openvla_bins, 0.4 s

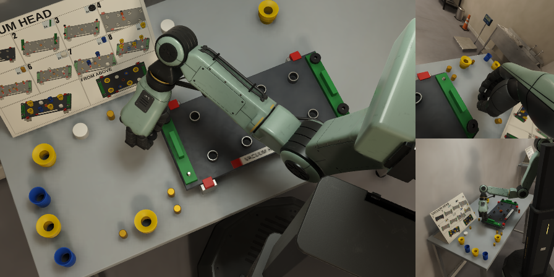R -132 -13 1363, -1 32 95, -66 71 -25, 19, tips 20 37 149, 31 75 150, 8 75 150, -13 52 67. Base. Camera 2245, 1 -33 -94

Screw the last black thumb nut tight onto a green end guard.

177 177 111 129 114 88 9 128 128 128 128 128 128 128 128 128 128 128 128 128 128 128
